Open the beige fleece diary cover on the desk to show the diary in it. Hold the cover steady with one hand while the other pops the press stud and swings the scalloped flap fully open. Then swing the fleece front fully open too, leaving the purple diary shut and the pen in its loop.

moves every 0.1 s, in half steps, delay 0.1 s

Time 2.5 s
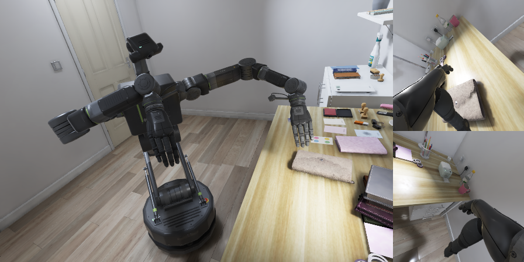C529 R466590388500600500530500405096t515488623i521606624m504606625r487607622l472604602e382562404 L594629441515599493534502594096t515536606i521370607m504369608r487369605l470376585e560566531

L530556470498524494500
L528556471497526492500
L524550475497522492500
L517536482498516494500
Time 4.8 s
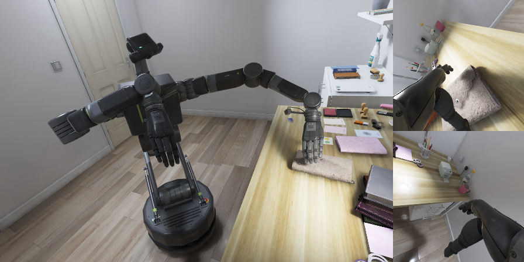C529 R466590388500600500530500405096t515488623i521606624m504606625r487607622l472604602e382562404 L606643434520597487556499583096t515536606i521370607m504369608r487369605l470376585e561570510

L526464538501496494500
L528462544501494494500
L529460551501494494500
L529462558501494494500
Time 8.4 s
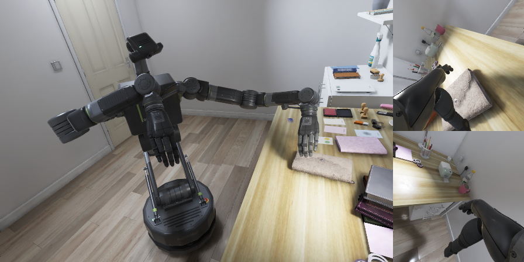C529 R466590388500600500530500405096t515488623i521606624m504606625r487607622l472604602e381561405 L603640439518598487556500583096t515536606i521370607m504369608r487369605l470376585e558605517

L502546459
L501548474
L498546491
L497542500
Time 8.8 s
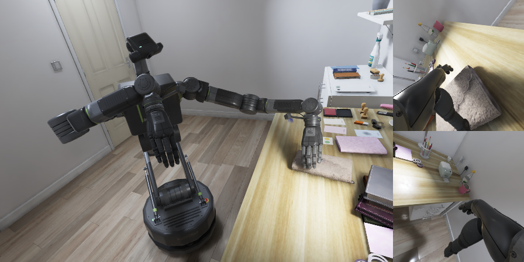C529 R466590388500600500530500405096t515488623i521606624m504606625r487607622l472604602e381561405 L604652431518597487556500583096t515536606i521370607m504369608r487369605l470376585e556609507

L498534501
L498524501
L496512501
hold
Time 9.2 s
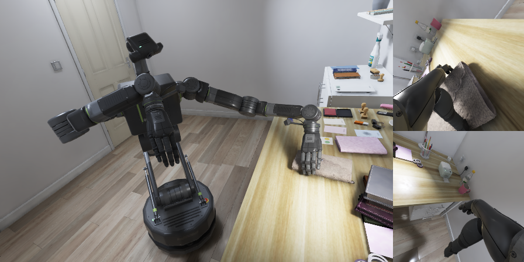C529 R466589388500600500531500405096t515488623i521606624m504606625r487607622l472604602e381561405 L604657431519597487556500583096t514536606i521370607m504369608r487369605l470376585e555611506

L498504501t501500500
hold
hold
Li500506505m500506505r500506505l502506506
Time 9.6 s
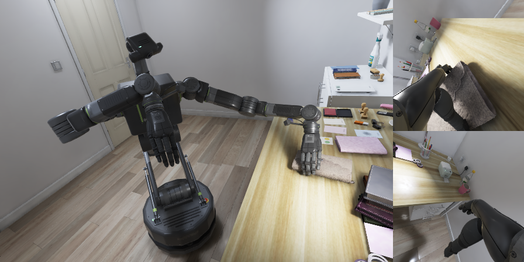C529 R466590388500600500530500405096t515488623i521606624m504606625r487607622l472604602e382561405 L604657431519597488556499583096t514537606i521370607m504369608r487369605l470376585e555611506

Li500511509m500511509r500511509l502510511
Li500511510m500512510r500512510l502512511
Li500504504m500512509r500512509l500505505
Lt500497502i500502500m500498498r501500500l500499499
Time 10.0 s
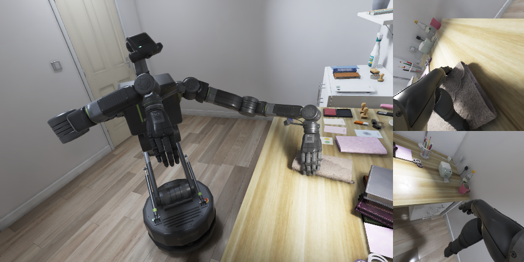C529 R466590388500600500530500405096t515488623i521606624m504606625r487607622l472604602e381561405 L604657431519597487556500583096t515537606i521375613m504379617r487379613l472388596e555611506

Lt500494505i500504501m500497496r500501500
L489504498500498500500m500498497
L470502490500496500500t501495504r500503501
L450504480500496503500
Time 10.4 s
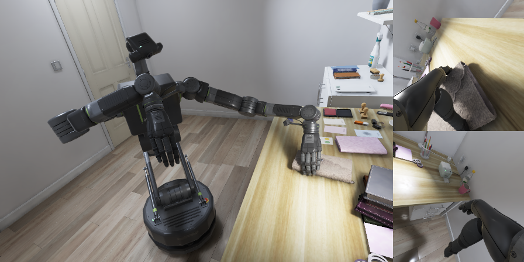C529 R466590388500600500531500405096t515488623i521606624m504606625r487607622l472604602e382561405 L604657431520597488555499583096t513536607i521377613m504378615r487379613l472385594e555611507

L427504470500496503500t504496503
R494498499 L416504465498494501500t506496503
L418504467497492502500
L420504467497492502500
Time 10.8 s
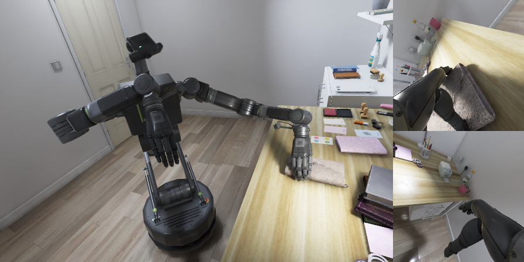C529 R466590388500600500530500405096t515488623i521606624m504606625r487607622l472604602e381561405 L590657425521597489552498585096t513536606i521378613m504378615r487381614l472385594e553615512

L420504467498492504500i500501500
R498498501 L420504467498494504500
L419504469498494501500
L422504469498494501500
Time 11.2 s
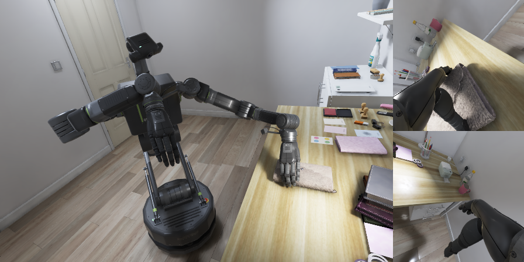C529 R466590388500600500531500405096t515488623i521606624m504606625r487607622l472604602e382561405 L575657418521597490548499588096t514536606i521379613m504378615r487381614l472385594e552619514

L424504469497494502500
L435504474498494504500
L448504481500494503500
L463504488
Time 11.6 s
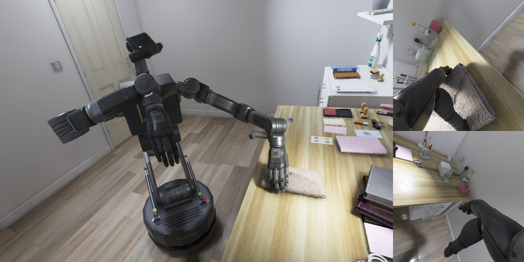C529 R466590388500600500530500405096t515488623i521606624m504606625r487607622l472604602e382561405 L562657413521597491544499590096t514536606i520378613m504378615r487381614l472385594e549622512

hold
hold
hold
L493500500t502498502
L493494500t499500500i500500501
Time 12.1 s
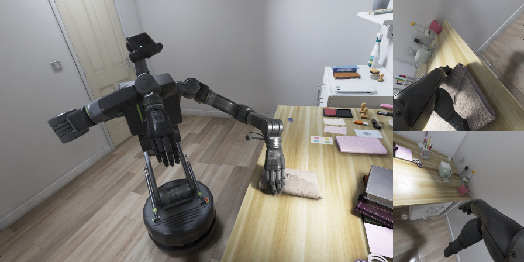C529 R466590388500600500530500405096t515488623i521606624m504606625r487607622l472604602e382561405 L560657412521597491543499590096t514536606i520378613m504378615r487381614l472385594e549623511

L493476500t500500499i500499499m500499499r500499499l500499499
L496452501t500500499i500498498m500498498r500498498l500498498
L498432501t501500500i500494495m500494495r500494496l499495496
L497428502i500494495m500492494r500491493l498492492
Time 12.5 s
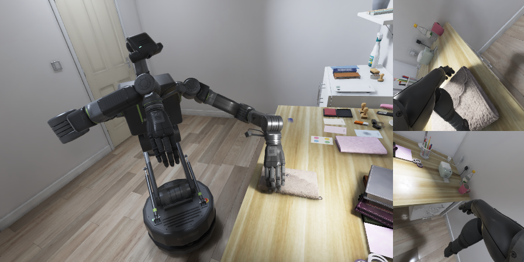C529 R466590388500600500530500405096t515488623i521606624m504606625r487607622l472604602e381561405 L559651411521597491543500590096t514536605i520377612m504377614r487380613l471384593e550622511

L497450502i501495496m500494495r500491493l498493492
L498480501t501500500l499496495
Lr500497497l499497496
Li500499500
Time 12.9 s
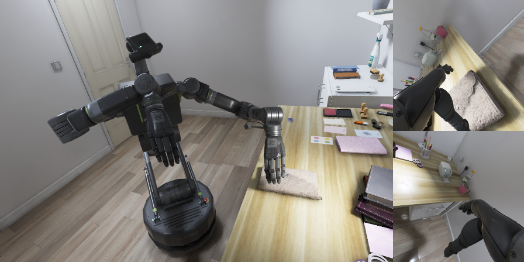C529 R466590388500600500530500405096t515488623i521606624m504606625r487607622l472604602e382561405 L559643412520597491543500590096t514536606i521371607m504370608r487370605l470378587e551618509

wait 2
Lt500500501i499501501m500501501
Lt501495505i498506506m500515506r500509505l500500499
Lt503488511i496515512m500558502r500542511l501518515
Lt500482513i495521514m501579478r501580489l506560517
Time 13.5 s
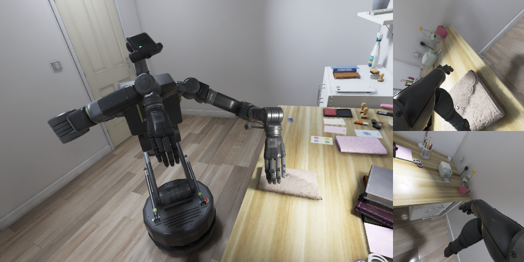C529 R466590388500600500531500405096t515488623i521606624m504606625r487607622l472604602e382561405 L559643412520597491543500590096t515534609i520373611m504379612r487375607l470377587e551618509

Lt501481512i496519511m502565462r502577465l509579488
Lt502487507m502531467r504546456l507563459
Ll505526459
Lt498497501m501502494
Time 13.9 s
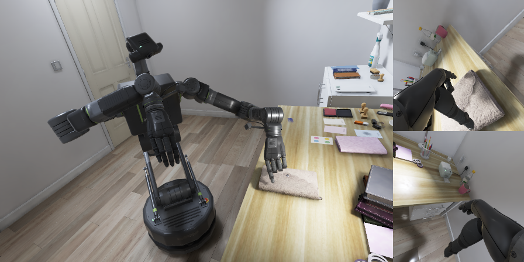C529 R466590388500600500531500405096t515488623i521606624m504606625r487607622l472604602e382561405 L559643412520597491543500590074t517514623i515394623m506455579r489459575l478460572e551618509

Lt497499500m500501496r500500497
Rt505503501i500503499 Lr500500498l500500498
Rt534524502i501513494m500508499r500503499 L498496501r500500498l500500498
Rt557554489i503522488m500522494r499512496l498504497 Lr500500498
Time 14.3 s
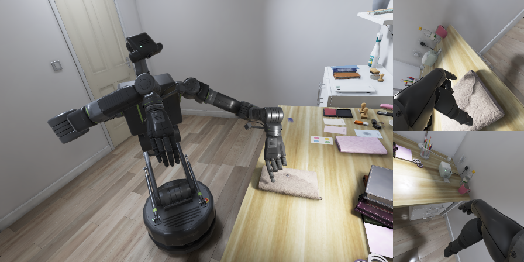C529 R466590388500600500531500405096t516488623i521606624m504606625r487607622l472604602e382561405 L559643412520597491543500590072t515512623i515395624m506456574r490459569l479461563e551618509

Rt554580469i505532477m500535486r497525488l494507495 Lr500500498l500500498
Rt516589453i505526479m500532484r496528483l491513489 Lr500500498
Rt486568461i503515486m501522486l490516486
Rm501513489r498510492l493511489
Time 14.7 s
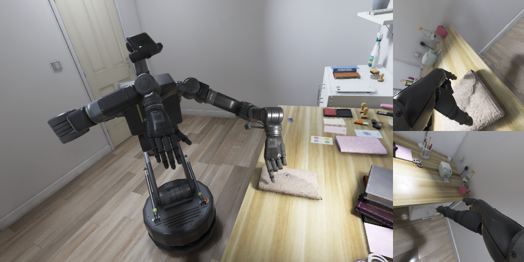C529 R466590388500600500530500405058t580566597i526637605m504640613r485630611l467609599e382561405 L559643412520597491543500590072t515512623i515395624m506456574r490460567l478461560e551618509

Rt487513493i500503496m500507493r499508492l496506493
Rt493504499r499506493l499503496
Rt495503498l500502498
Rt498501499l499505494
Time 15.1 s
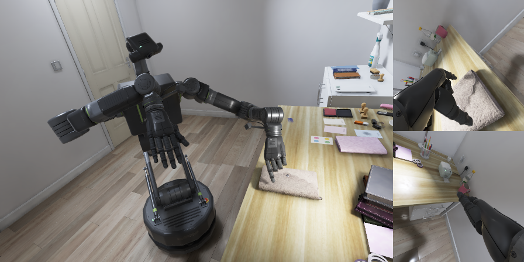C529 R466590388500600500530500405028t557603575i526640602m504653602r483644598l461618591e382561405 L559643412520597491543500590072t515512623i515395624m506456574r490460566l478461560e551618509

Rl499504495
hold
Rr500500501
hold
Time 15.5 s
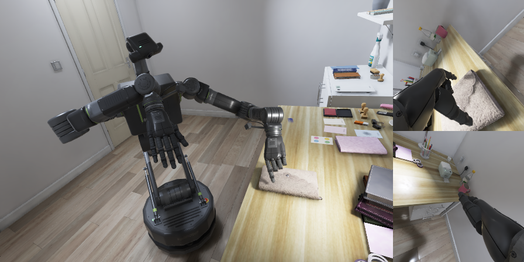C529 R466590388500600500530500405028t556604574i526640601m504653602r482644597l461621588e382561405 L559643412520597491543500590072t515512623i515395624m506456574r490460566l478461560e551618509

hold
R516510515499494498500 L501496502498500501500t500491501i500503501
R538524531498486497500 L506496501498500504500t500485502i500509502
R559540545496478495500 L511496502498500507500t500485499i500511501
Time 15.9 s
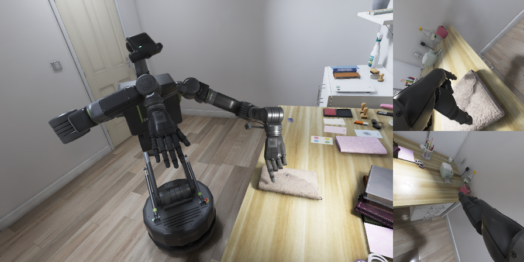C529 R470592391501600499535499406028t556604574i526640601m504653602r482644598l461621588e384563405 L560643412519598490543501590062t515504624i515398625m506456574r490460566l478461560e551618510

R573548553494474495500r500500499 L514496502496500508500t500487492i500512499
R577558555494472495500 L514496502496500508500t500488485i500511493
R575558556495472494500e552542506 L514496502496498508500t501489485i500512486
R572560556495470494500r500501500 L514496502497498510500t500495491i501511484
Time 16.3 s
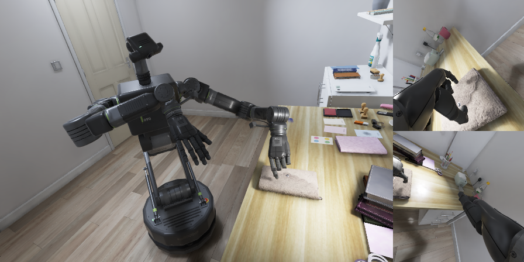C529 R486604402504600496552494415028t556604574i526640601m504653602r482644597l461621588e394569406 L563643412513598487542506591036t516487611i515416619m506456574r490460566l478461560e551618510

R570560553495470494500 L514498502497500510500t500496497i500505498l501500499
R570564550495472494500 L513498500496500508500t501490497i501508499m500500498r500500498l501499498
R569566551495472494500 L514500502496500508500t500499500i500500499m500501500r500500499l501500500
R569568551494472492500 L512500503496500508500t500494500i501509494m500500499r500500498l500500499
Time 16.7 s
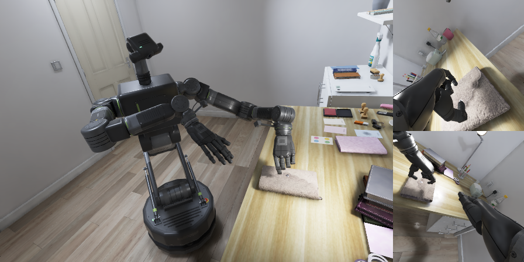C529 R500616411508600494567490426028t556604574i526640601m504653602r482645597l461621588e402575407 L566643412507599485541510590025t516480607i516424613m506456573r490460565l479461559e551619509

R567568549494472492500 L511500502497500510500t499505500i499495498m500500501r500500501l500500501
R566572548495472494500 L513502500497500510500i500497497
R565572546495472494500 L513502500496500508500t500504499
R563574547495472494500 L512502503498498507500i500499498
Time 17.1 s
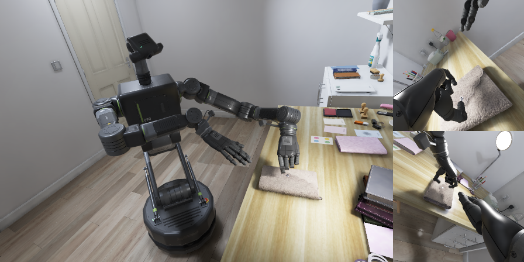C529 R515631421513599493580485442028t556604574i526640601m504653602r482645598l461621588e412584412 L569644412500599483541515590029t516483607i516422608m506457574r490460566l479461560e551619508

R562574546494472492500e543560538 L512502503496498508500
R560572543494474492500e537576542 L511504502496500508500
R552568539495476494500e535568544 L510504500498500507500
R540554530496480495500e528546537 L508502501499500506500
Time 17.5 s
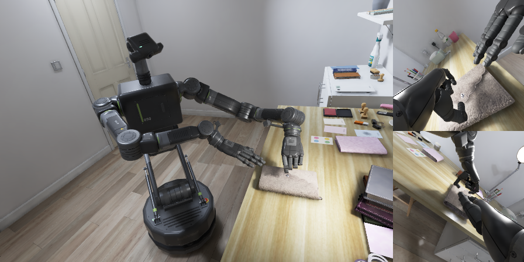C529 R529647430519598492589480460028t556604574i526640601m504653602r482645598l461621588e420596419 L571645412495598481539520590029t516484607i516422607m506456574r490460566l479461560e551619508

R528538521496486495500e520534530 L504500502498500504500
R513518510e512524519 L500500503500500503500
R502504503
L497496500
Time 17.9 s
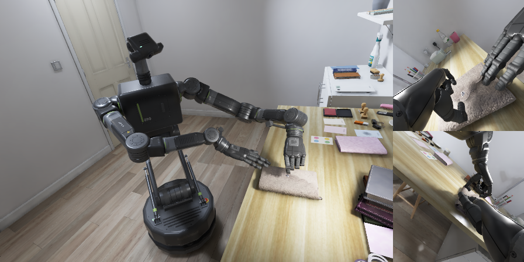C529 R534654434521597492592477468028t556604574i526640601m504653602r482645598l461621588e424604425 L572646412492598480538521590029t516484607i516422607m506456574r490460566l479461560e550619507

hold
hold
R498498501
R500502500500498500500 L497498502
R509518498 L490510500
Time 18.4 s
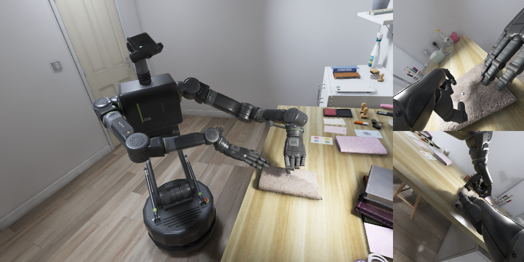C529 R534654434521597492592477468028t556604574i526640601m504653602r482645598l461621588e424604425 L572646412492598481538521590029t516484607i516422607m506456574r490460566l479461560e550619506

R516534495l500499500 L486522498
R512540499e513532528 L488526497
R500540500e502544523 L493520498
R490538503502500499500l499504495e495540516 L495514496
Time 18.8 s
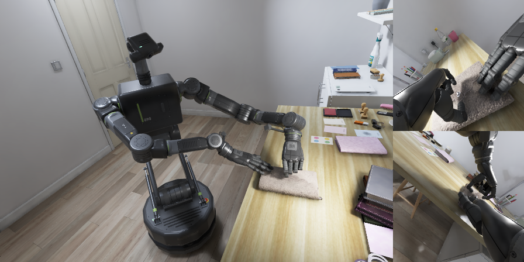C529 R537661433521597493592477469029t556604574i526641600m504654601r482645598l461619590e427607428 L571651411492598481538521590029t516484607i516422607m506456574r490460566l479461560e549621507

R485542504i501502498m501498502r500499501 L495510494
R487536502i501501499r500498502 L494508489
R488530501i502500500m502496505l499502497 L493508488t501501500
Ri502499501r500494507 L492508486
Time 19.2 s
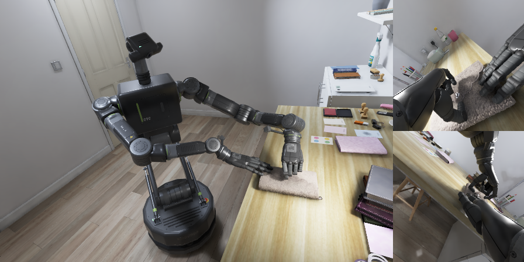C529 R536664434526596492591473469035t556604574i526647593m503659594r482650591l460623585e425613430 L570651410492598481538521590029t516483607i516422607m506456574r490460566l479461560e548622505

Ri502498502m502493509r500494507 L492506486
Rm503492510l500497502 L494504489496500501500
Ri503497503m503491511l499499500 L494500492492500503500
Ri503496503m503490512r501493508l500497502 L494494492488502507500
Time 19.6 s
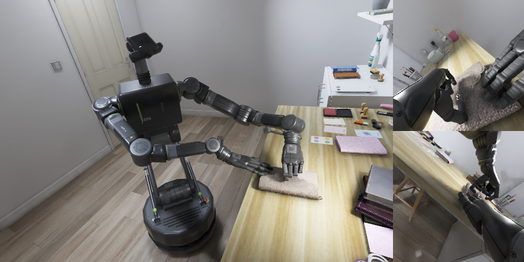C529 R536665434526596491591473470034t556604574i526647593m503659594r482650591l460624584e424614430 L569651408492598479538522590031t517485607i516422607m506456574r490460566l479461560e548622504

Ri503496504m503490513r501493509l500496502 L493488490482502509500
R488520501i503496503m503489513r501492509l499499498 L493480490477500510500t499498499
Ri503497501m503489514r500492510l499499499 L493474490477500510500t499497499
Ri503498501m503488515r500491510l499500497 L490474487477500510500
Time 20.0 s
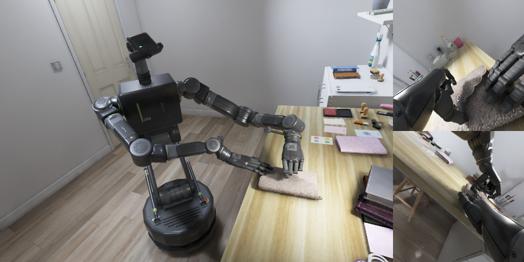C529 R537664434526596491591472469034t556604574i527646594m504658595r482649592l460623583e424614430 L569648407487594468537534586032t517486607i516422607m506456574r490460566l479461560e547624505

Ri502499500m503487515r500491511l499500499 L490476483477500510500t498497499
Ri500496502m503482519r500490512 L487482480478500507500
Ri500497502m503482519r500489512l500500502 L485484474479502506500
Ri499497503m504481520r501487514l501499503 L481490464481502502500
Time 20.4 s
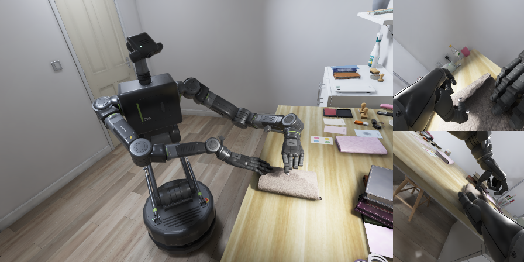C529 R536664434526596491591472469033t556604574i529645593m503659595r482649592l459623582e424614430 L568642405482587454534549580030t516484607i516422607m506456574r490460566l479461560e545627506

Ri499498503m504481519r501486514l501499503 L478496457485502496500
Ri499498503m504480520r501487514l501498503 L475504454488502491500
Ri498498503m504479520r501487514l500499502 L485486464492500489500t500501500
R489520498i497498503r500487514 L487482472500498487500
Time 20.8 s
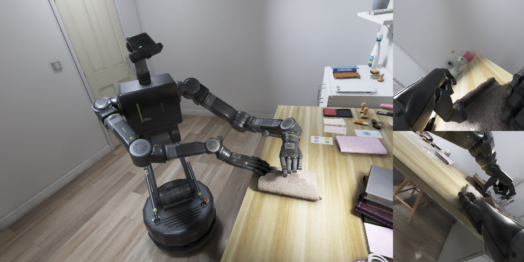C529 R537664434527596491591471470032t556604574i529643595m504657597r483647594l460622585e424614430 L564641396485583446538555575028t515482606i516422607m506456574r490460566l479461560e542629502

R492516499m503479520r500485515 L490480473509498486500t501501500
R492514499i497501499r500485515l500501499 L488484471519496486500
R492512499i497501500m503479519 L489492468526496485500t501501500
R493512498i499500501m503479518 L488496467530496483500
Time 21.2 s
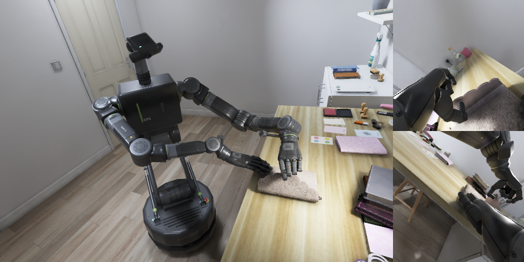C529 R537663434527596491591472470030t556604574i526643596m504654601r483644598l460622586e424613430 L562638390494589454541544580029t516483607i516422607m506456574r490460566l479461560e543626497

R493510498i500500501 L489500468531494482500
R493510498m503481516r500488511 L490502473533492480500
R494508499i501501500r500488510 L492504476534492482500
R494506499m502484514r499491507 L492504476534494482500
